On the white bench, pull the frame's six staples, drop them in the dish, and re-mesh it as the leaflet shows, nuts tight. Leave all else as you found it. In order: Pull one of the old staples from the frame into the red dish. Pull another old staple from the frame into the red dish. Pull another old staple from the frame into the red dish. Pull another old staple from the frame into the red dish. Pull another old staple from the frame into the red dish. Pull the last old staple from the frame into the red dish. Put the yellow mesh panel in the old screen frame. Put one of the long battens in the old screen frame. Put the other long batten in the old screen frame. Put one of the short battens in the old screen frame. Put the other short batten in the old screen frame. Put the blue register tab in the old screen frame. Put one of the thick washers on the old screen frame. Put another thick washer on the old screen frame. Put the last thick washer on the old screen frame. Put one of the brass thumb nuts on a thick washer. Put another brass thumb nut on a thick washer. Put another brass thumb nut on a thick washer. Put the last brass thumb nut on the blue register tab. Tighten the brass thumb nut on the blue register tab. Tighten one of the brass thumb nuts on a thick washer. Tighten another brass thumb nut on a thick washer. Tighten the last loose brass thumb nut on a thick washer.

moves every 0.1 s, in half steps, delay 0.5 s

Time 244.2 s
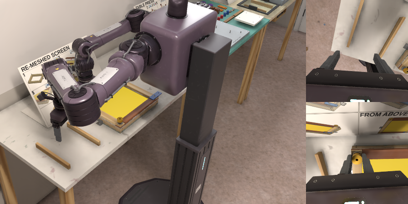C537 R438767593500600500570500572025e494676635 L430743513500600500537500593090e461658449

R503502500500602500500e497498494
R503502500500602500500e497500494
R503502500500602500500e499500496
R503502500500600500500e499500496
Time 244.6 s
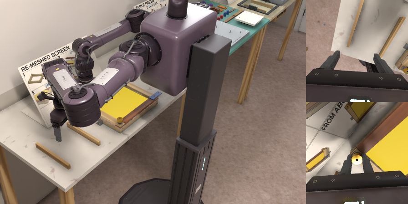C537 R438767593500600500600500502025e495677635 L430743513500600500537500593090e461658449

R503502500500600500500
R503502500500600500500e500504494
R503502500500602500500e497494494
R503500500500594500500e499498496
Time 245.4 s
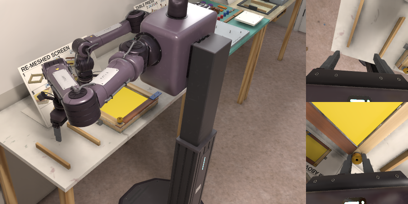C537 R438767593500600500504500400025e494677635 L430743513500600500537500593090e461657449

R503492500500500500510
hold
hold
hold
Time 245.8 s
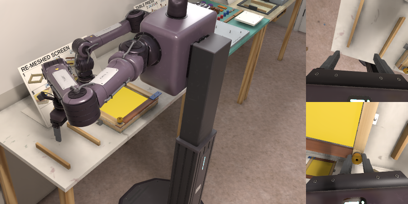C537 R438767593500600500469500405025e495677635 L430743513500600500537500593090e461658449

R504494501500500500504
R506472506500498500500e497478509
R510450515500492500500e496452521
R527460544500468500500e508440544
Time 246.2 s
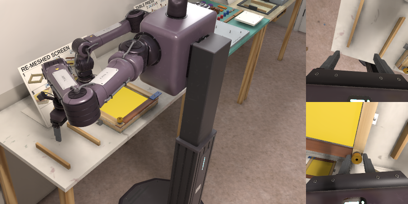C537 R438767593500600500469500405035e495677635 L430743513500600500537500593090e461658449

R545484572500442500500e519432561
R553496586500432500500e530442566
R555498587500430500500
R553498586499430499500
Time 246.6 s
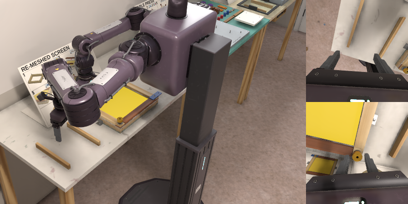C537 R438761594500600500472500404039e494671638 L430743513500600500537500593090e461658449

R553500586499432499500
R550498586500430500500
R552498587500430500500
R552498587500430500500
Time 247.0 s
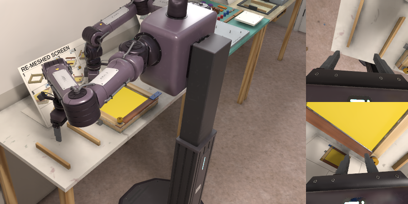C537 R449759612499600500520500402039e502659653 L430743513500600500537500593090e461658449

R552500587500430500500
R551500591501434501500
R551500594501438501500
R542498591500436500500
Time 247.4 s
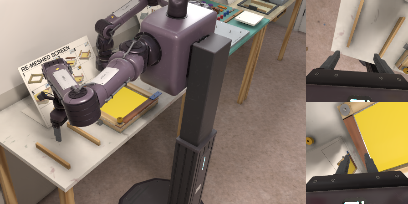C537 R460759631500600500567500426039e515653666 L430743513500600500537500593090e461658449

R529498587501432499500e541504518
R512500576501430499500e528518514
R498504559500430500500e507512504
R477502547500434500500e482502493
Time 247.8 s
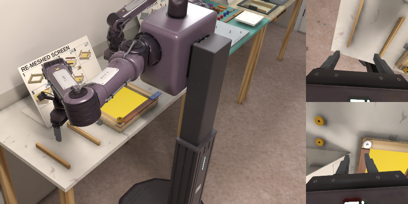C537 R471759651500600500595500469039e529648674 L430743513500600500537500593090e461658449

R457502539501436501500e462508485
R435508538501434501500e440518475
R427516540500434500500e429536467 Le494500503
R434520536500442500500e432536464
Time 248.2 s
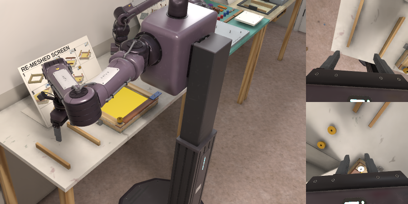C537 R474759668500600500598500521039e535649677 L430743513500600500537500593090e461658449

R451520527501454501500e444532468
R473508516501474501500e466520478
R496502504
hold
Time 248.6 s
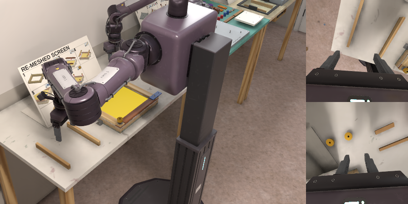C537 R460761677500600500576500566039e524653672 L430743513500600500537500593090e461657449

hold
R503522500
R503546500
R503556500e490550485
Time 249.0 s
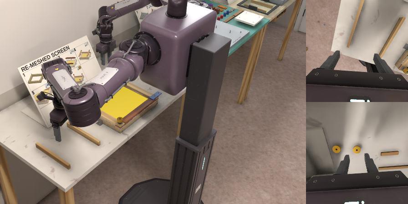C537 R453764681501600500559500581039e517657667 L430743513500600500537500593090e461658449

R501554499500500503500
R504550499
R506538500
R503520500
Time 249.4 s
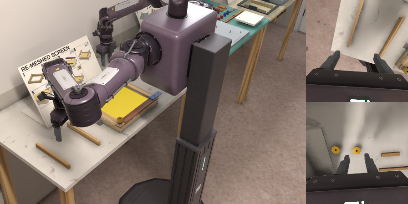C537 R453769681501600500560500580039e516660666 L430743513500600500537500593090e461658449

hold
hold
R504498499500500500461
hold
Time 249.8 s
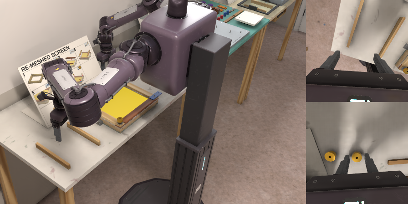C537 R453780681500600500560500580039e514669664 L430743513500600500537500593090e461658449

R503500500
hold
hold
hold
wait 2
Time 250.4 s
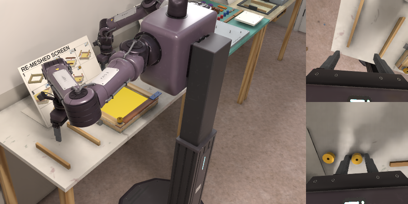C537 R453781681500600500560500580039e514670663 L430743513500600500537500593090e461658449

R503464500
R506430500
R514414497
R524418490500496500500
R534438483500472500500
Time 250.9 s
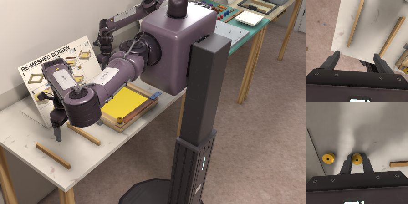C537 R453781681500600500560500580025e514670663 L430743513500600500537500593090e461658449

R542464477499446499500
R555484472499434499500
R562494468500430500500
R562498463500430500500
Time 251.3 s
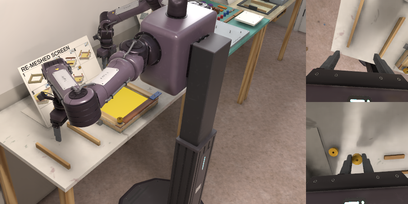C537 R454767680499600500559500581025e521658670 L430743513500600500537500593090e461658449

R559500460499430499500e534492514
R550504454499430499500e528498511
R542508451500430500500e518510507
R532510447500430500500e510510504
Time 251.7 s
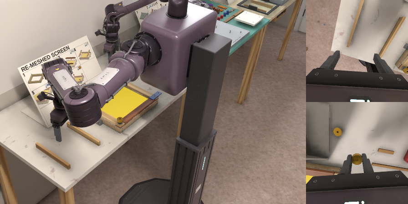C537 R464760675500600500522500598025e530650675 L430743513500600500537500593090e461658449

R523512442499432499500e499510501
R515512442499436499500e490516499
R509512448500446500500
R507508470500468500500
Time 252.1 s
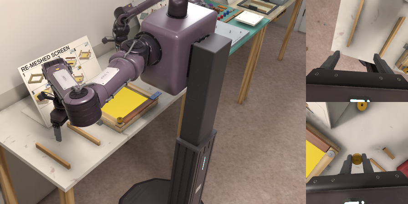C537 R476761665500600500467500595025e537649678 L430743513500600500537500593090e461658449

hold
R501500501499500501500
hold
hold
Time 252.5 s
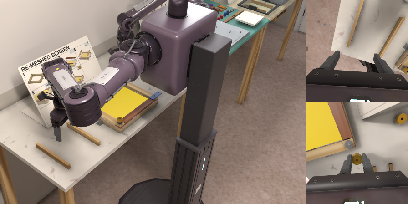C537 R480763653500600500426500567025e536652677 L430743513500600500537500593090e461658449

R491504486
R483508475
R488508483
R499504496501500501500
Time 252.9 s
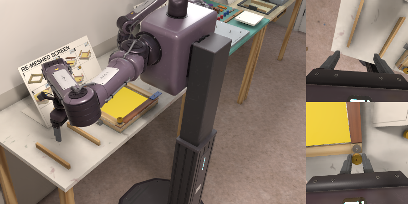C537 R480764650500600500420500560025e535652677 L430743513500600500537500593090e461658449

R503504500
R506506500
R504506501
R503506500500508500500
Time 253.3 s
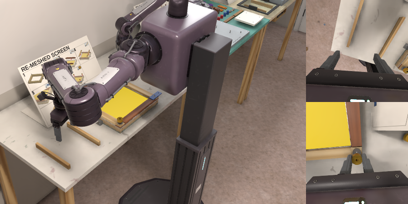C537 R478766647500600500420500560025e532654676 L430743513500600500537500593090e461658449

R503504500500544500500
R503500500500584500500
R503500500500602500500
R503500500500606500500
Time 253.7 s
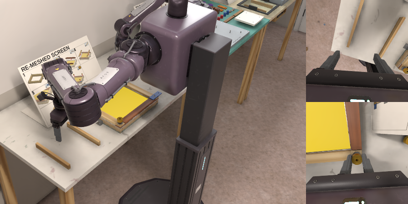C537 R478767647500600500420500560025e531654676 L430743513500600500537500593090e461658449

R503500500500604500500e503520500
R503500500500604500500
R503500500500604500500
R503500500500604500500
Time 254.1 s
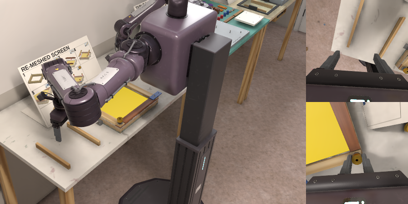C537 R478768647500600500453500588025e533659676 L430743513500600500537500593090e461658449

R503500500500604500500
R503500500500604500500
R503500500500604500500e504516499
R503500500500606500500
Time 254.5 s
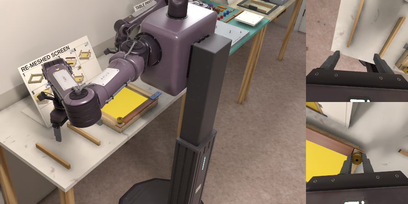C537 R478768647500600500531500595025e536663677 L430743513500600500537500593090e461659449

R503500500500604500500
R503500500500604500500
R503500500500604500500
R503500500500604500500e504514499
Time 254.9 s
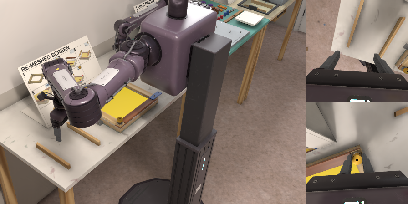C537 R478768647500600500590500544025e538668677 L430743513500600500537500593090e461658449

R503500500500604500500e501508499
R503500500500604500500e497496500
R503500500500604500500
R503500500500606500500e501508499
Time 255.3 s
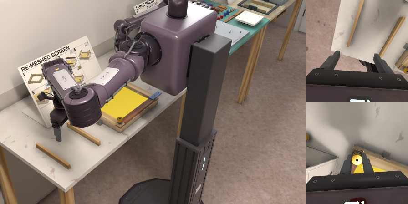C537 R478768647500600500594500466025e540673677 L430743513500600500537500593090e461658449

R503500500500606500500e497498500
R503500500500604500500
R503500500500604500500e500510497
R503498500500596500500
